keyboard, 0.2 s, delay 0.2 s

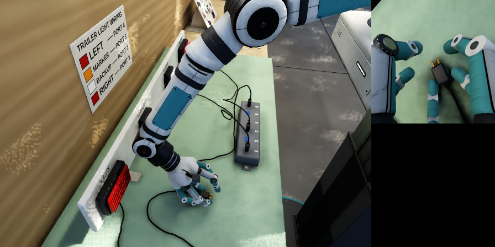R 69 671 423, 69 71 -17, -69 71 17, 58, tips 0 -37 147, 35 -12 147, 22 30 147, -22 30 147, -36 -12 146. Base. Camera 705, 0 67 74, 100 0 0

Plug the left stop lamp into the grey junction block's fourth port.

> f2 x14 thumb 0 4 0 index -5 2 0 middle 3 4 -1 ring -3 4 -1 little -1 0 0
